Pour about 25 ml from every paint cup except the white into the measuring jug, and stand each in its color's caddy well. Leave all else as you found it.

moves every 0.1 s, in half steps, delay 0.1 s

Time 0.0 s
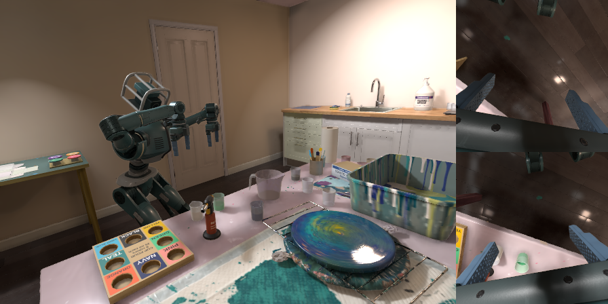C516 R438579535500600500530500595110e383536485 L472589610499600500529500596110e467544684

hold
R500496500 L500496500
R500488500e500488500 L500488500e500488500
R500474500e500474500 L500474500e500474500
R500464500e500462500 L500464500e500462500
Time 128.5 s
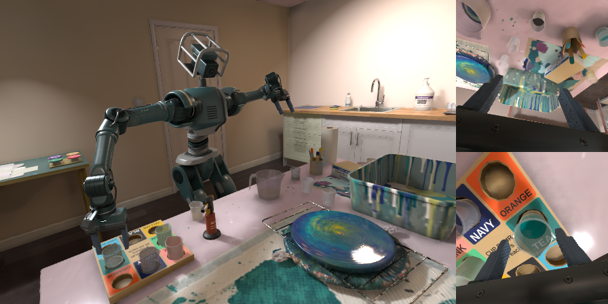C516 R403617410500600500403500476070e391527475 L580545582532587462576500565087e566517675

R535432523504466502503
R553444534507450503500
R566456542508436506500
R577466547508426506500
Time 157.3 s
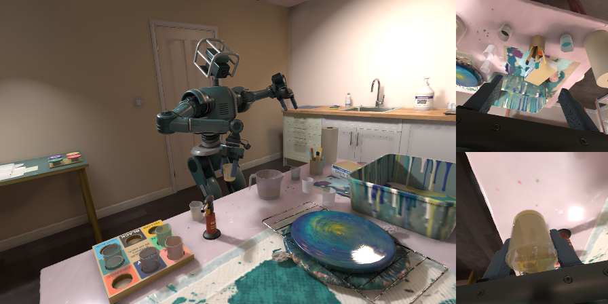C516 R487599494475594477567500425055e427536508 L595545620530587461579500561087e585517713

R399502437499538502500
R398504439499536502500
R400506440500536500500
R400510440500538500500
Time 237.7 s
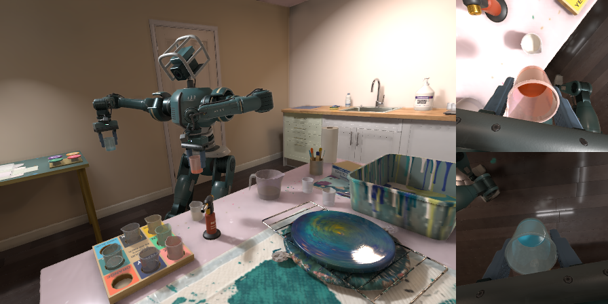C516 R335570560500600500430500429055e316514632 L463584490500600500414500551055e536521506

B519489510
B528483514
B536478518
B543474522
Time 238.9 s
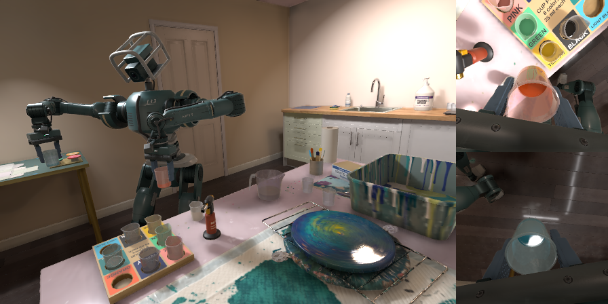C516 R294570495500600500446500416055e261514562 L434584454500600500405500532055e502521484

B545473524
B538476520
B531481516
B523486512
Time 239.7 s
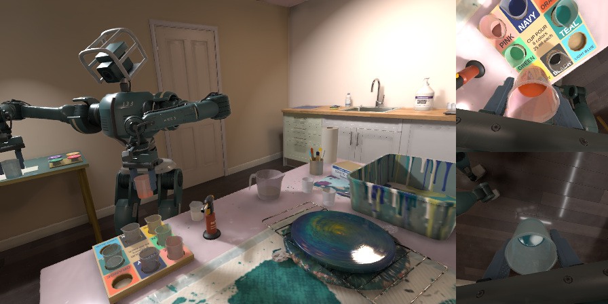C516 R283570469500600500453500412055e245514534 L426584439500600500403500525055e491521474

hold
hold
hold
hold
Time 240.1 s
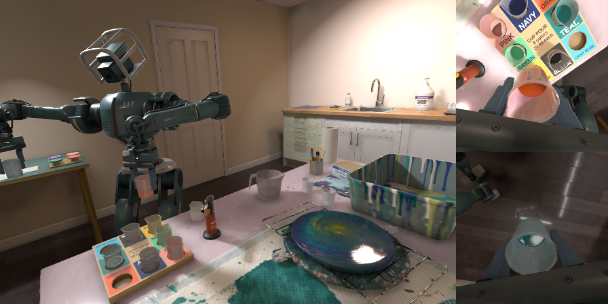C516 R283570469500600500452500412055e245514534 L426584439500600500403500525055e491521474

L499504493
L495510482500498500500
L491522463500494500500
L488532446500492500500
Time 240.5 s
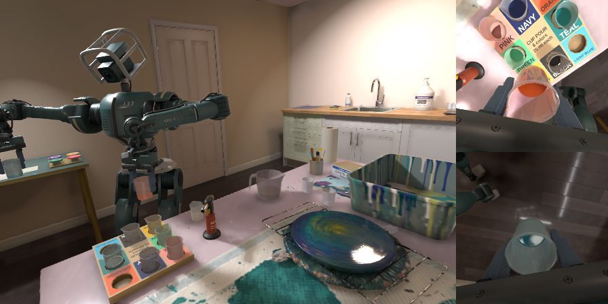C516 R283570469500600500452500412055e245514534 L425587435500600500403500523055e489522472

L484544426500488500500
L480552411500486500500
L478558401497486501500e437522451
L478560397497486501500e429526453
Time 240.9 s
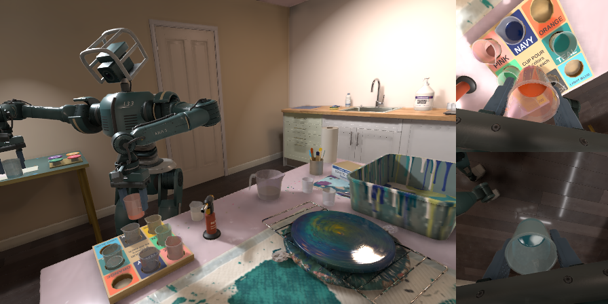C516 R283570469500600500453500412055e245514534 L421598417500600501401500514055e478526462

L477560399497484501500e420532454
L479558404498484499500
L482548416498488499500
L484536435497490501500
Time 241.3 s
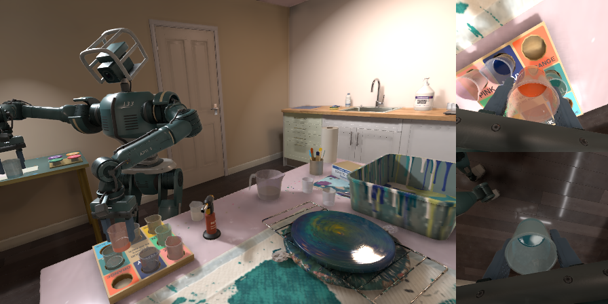C516 R283570469500600500453500412055e245514534 L417610397500600501400500503055e460534454

L491526458497494501500
L495514473
L497506488500498500500
hold
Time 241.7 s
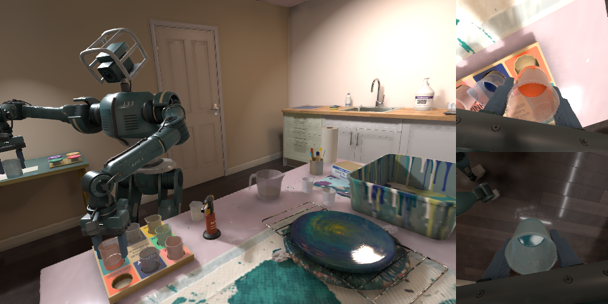C516 R283570469500600500453500412055e245514534 L415614390500600500400500500055e452538452

hold
hold
L504504500
L506510501
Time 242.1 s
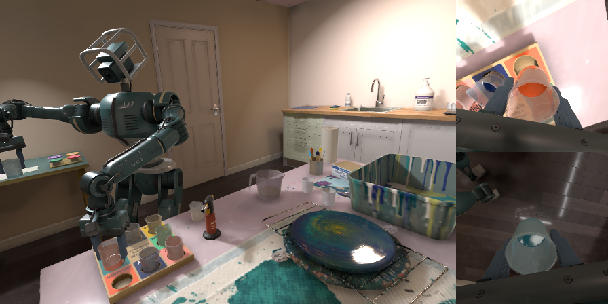C516 R283570469500600500453500412055e245514534 L415614390500600500400500500055e453538452

L512520503
L514528504
L514536504
L507540503
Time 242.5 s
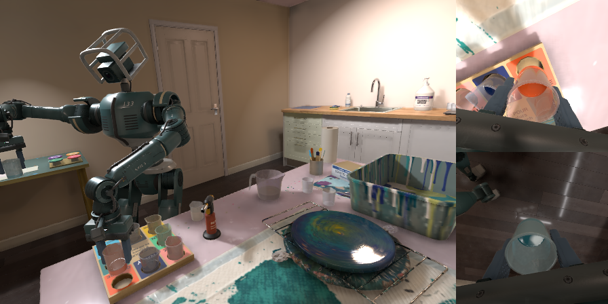C516 R283570469500600500453500412055e245514534 L418620391500600500400500500055e453541453

L504540502498500499500
L500536500
L500532500
L500528500
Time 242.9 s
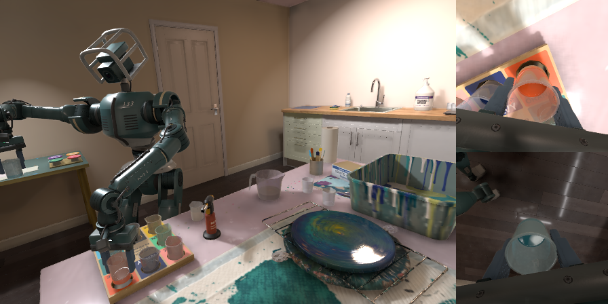C516 R283570469500600500453500412055e245514534 L418628391500600500400500500055e451545453

L500524500e489508499
L500520500e489506499
L500512500e492506498
L500508500
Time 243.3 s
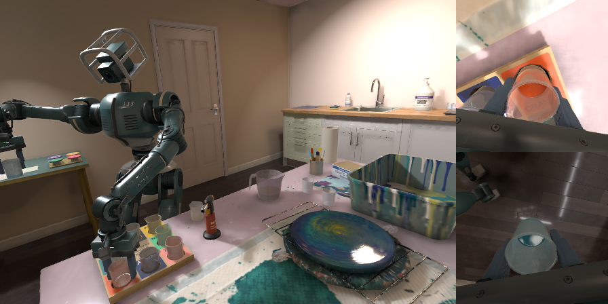C516 R283570469500600500453500412055e245514534 L418632391500600499400500500055e449547453

hold
hold
L500500500
hold
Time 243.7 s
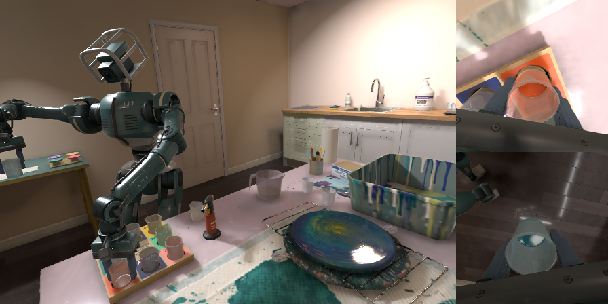C516 R283570469500600500453500412055e245514534 L418632391500600499400500500055e449547453

hold
hold
L500500500500500500515
hold
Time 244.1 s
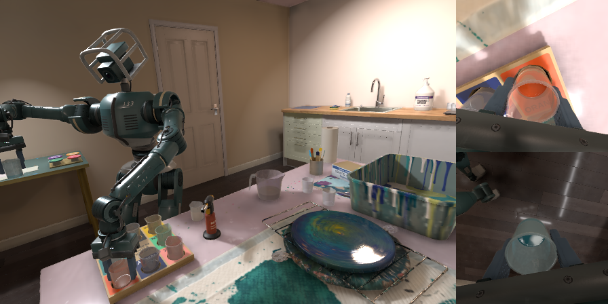C516 R283570469500600500453500412055e245514534 L418632391500600499400500500061e449547453

hold
hold
R503500499 L500498500
R511504496 L500494500
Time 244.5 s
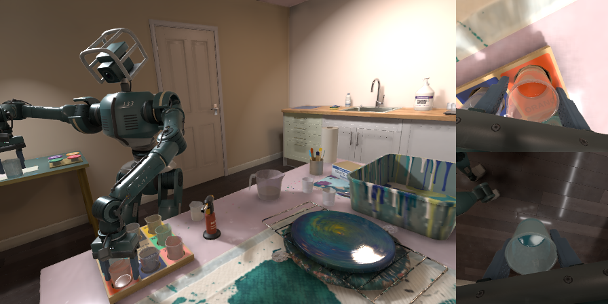C516 R283570469500600500452500412055e245514534 L418632391500600500400500500070e449547453

R524510491500496500500 L502484501
R543516485500494500500 L501468503
R561524478500492500500 L502450501
R581532469500490500500 L502434501
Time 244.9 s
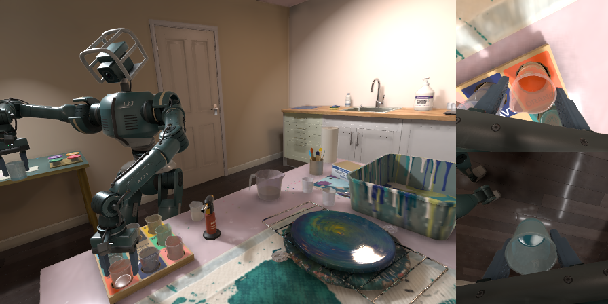C516 R292573466500600500456500410055e247511525 L419625392501600499400501500070e453543453

R594538465500488500500e541472404 L506426505502496501500
R602540462498488499500 L517428517505488503500
R605540459498488499500 L530434530509480504503
R605540459499488497500 L544440543514472504500e564462523
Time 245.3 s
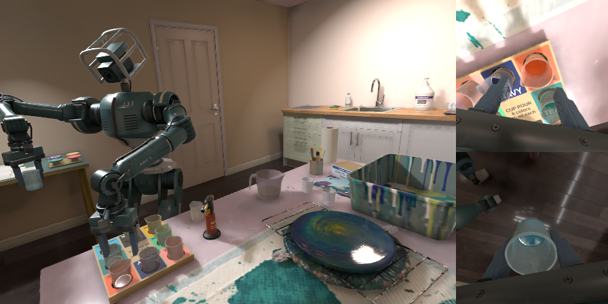C516 R313582458499600500464500407055e258507504 L422610395499600502400499491070e462536455

R605542459501488498500 L558448556515464505505e572464530
R605542459500488500500 L570458568519456507500
R608542458498486499500 L576464573521450508500
R608542458498486499500 L577470576521448508500
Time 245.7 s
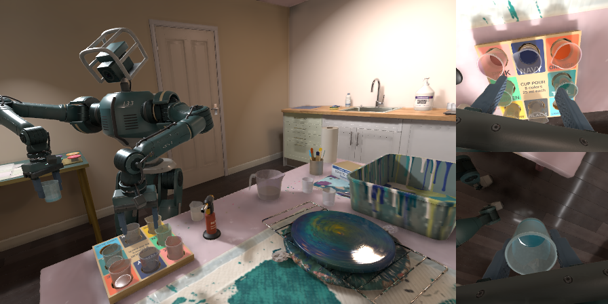C516 R336591449500600501473500404055e275510483 L436600409492599513408497461075e479530463

R606540457498488499500e596524437 L577468576520448509504
R604540458498488499500e602530444 L577466576518448513500
R604540458498486499500e602538453 L575466575517448515503
R606540457498486499500e606542462 L574466572517448517500
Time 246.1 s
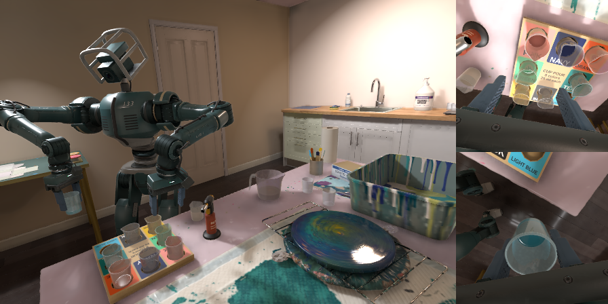C516 R359600440500600500483500401055e297517471 L452593425477595519430497429082e497528481

R605542456498488499500e608544471 L575468571514450518500
R602540457498488499500 L572468567512452517500
R593534462498488499500 L564470561512456517503
R574530469498490499500 L551476551511464514500
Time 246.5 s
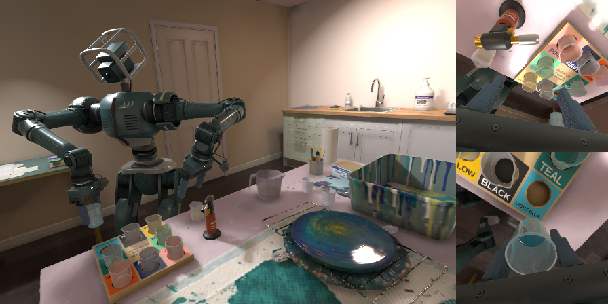C516 R381609432500600500492500400055e320527467 L467586439458589516460498408085e508527503

R556522475498494499500 L538482536507474510500
R535514481500496500500 L523488522505482504500
R519506489 L514494513503490504500
R505502494
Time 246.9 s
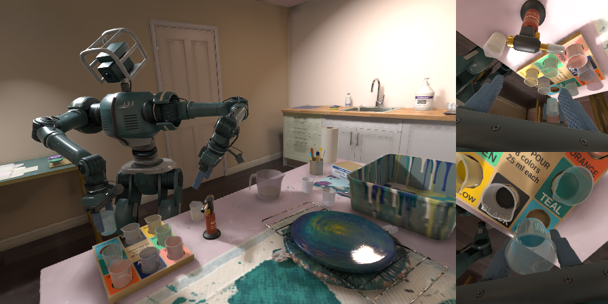C516 R389612428500600500495500400055e331532467 L473583445451587512475499403085e510527512

R501500498498500499500
hold
hold
hold
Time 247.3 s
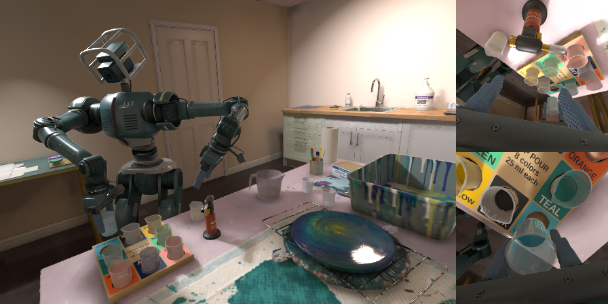C516 R390612428500600500495500400055e331532467 L473583445451586512475499403085e510527512

R497506496
R494512495
R490522493
R488530492
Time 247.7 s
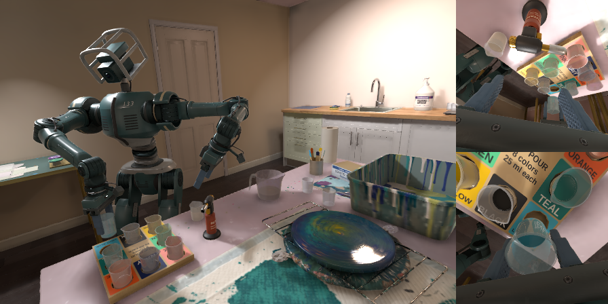C516 R388615427500600500495500400055e331534468 L473583445451586512475499403085e510527512

R488538492502498501500
R492542494
R497540496
R498536499
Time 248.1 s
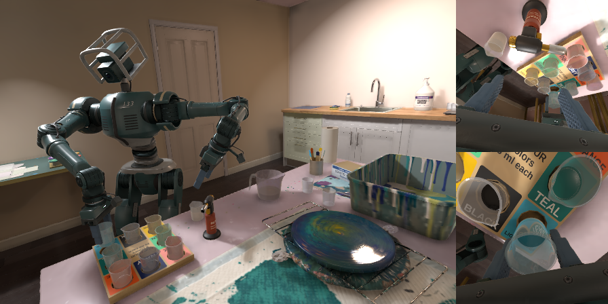C516 R387623426500600501496501400055e333540469 L473583445451586512475499403085e510527512

R500532500
R500528500
R500524500
R500518500
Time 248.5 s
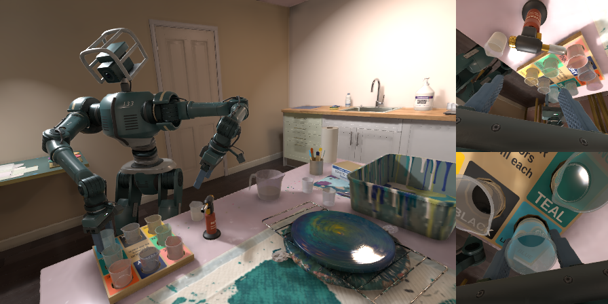C516 R386630426500600501496501400055e335544470 L473583445451586512475499403085e510527512

R500514500
R500508500
hold
hold
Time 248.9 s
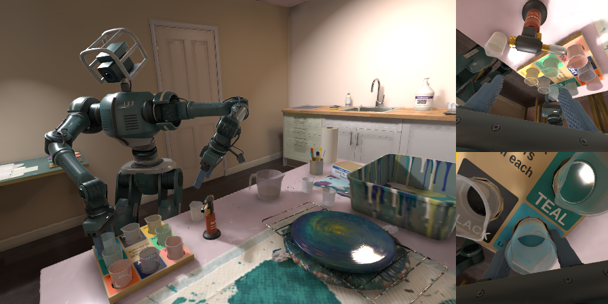C516 R387632426500600501496501400055e335546470 L473583445451586512475499403085e510527512

R501502498500500500515
hold
R500500500
hold
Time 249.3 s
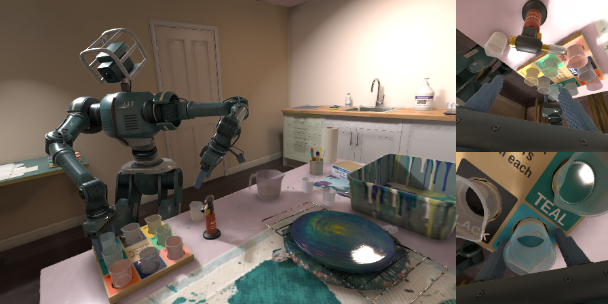C516 R387632425500600501496501400070e336546470 L473583445451586512475499403085e510527512

R500496500
R500490500
R500476500
R500462500
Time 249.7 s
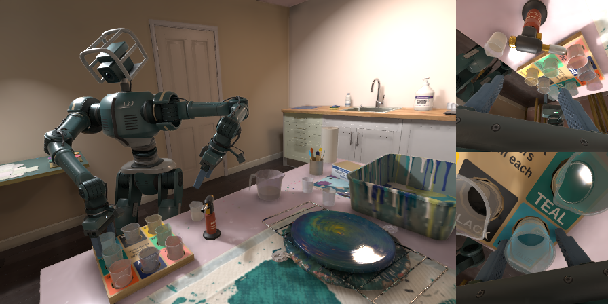C516 R387629425500600501496501400070e335544470 L473583445451586512475499403085e510527512

R500448500
R504434500
R512422499500500500505
R518416500
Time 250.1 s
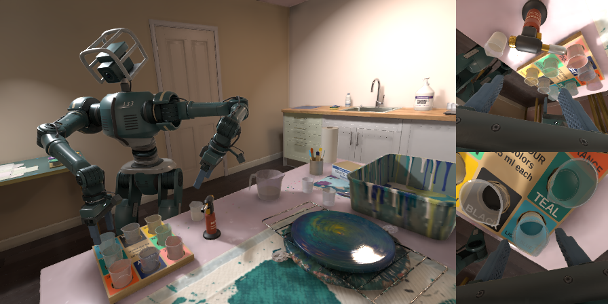C516 R388615425500600500496500400071e332535468 L473583445451586512475499403085e510527512

R527412499500500500510
R533412500
R533420500500500500503
R531434499
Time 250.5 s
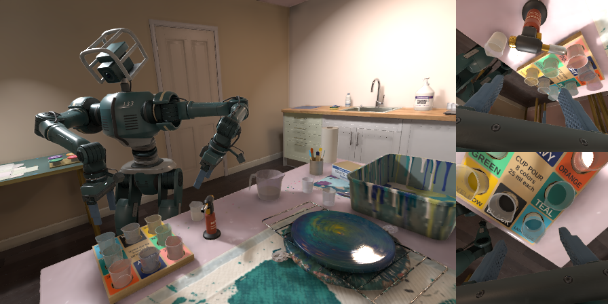C516 R394597425500600500496500400084e335526468 L473583445451586512475499403085e510527512

R522452499
R513470500
R507484499
hold
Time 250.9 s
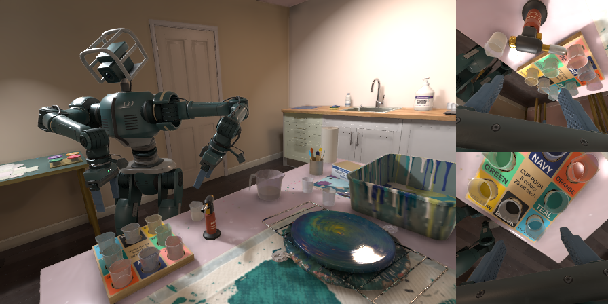C516 R398589425500600500496500400084e338522469 L473583445451586512474499403085e510527512

hold
hold
hold
hold
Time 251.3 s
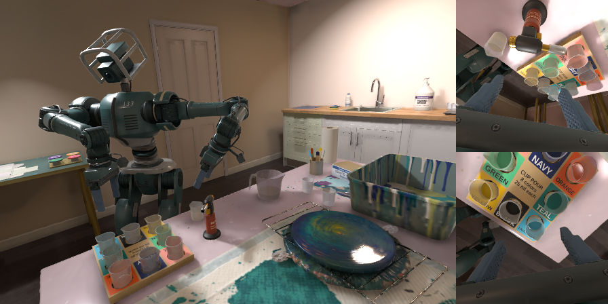C516 R398589425500600500496500400084e338522469 L473583445451586512475499403085e510527512

hold
hold
hold
hold
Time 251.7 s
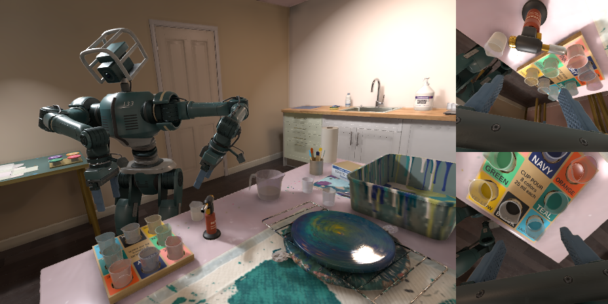C516 R398589425500600500496500400084e338522469 L473583445451586512475499403085e510527512

hold
hold
hold
hold
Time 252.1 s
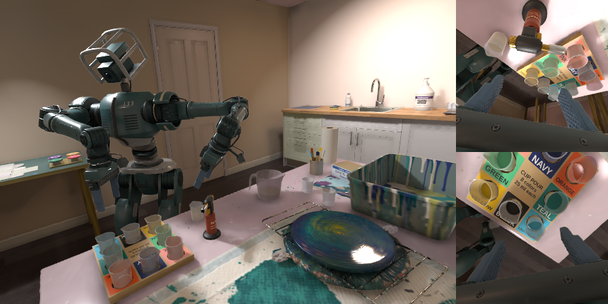C516 R398589425500600500496500400084e338522469 L473583445451586512475499403085e510527512

hold
hold
hold
hold
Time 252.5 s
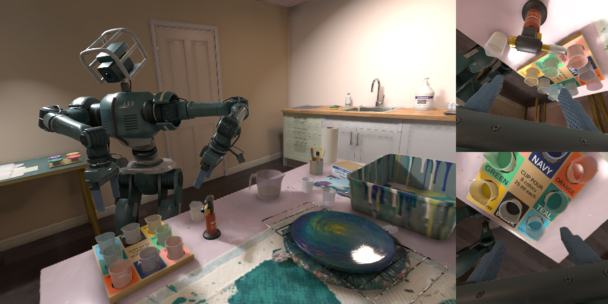C516 R398589425500600500496500400084e338522469 L473583445451586512475499403085e510527512

done
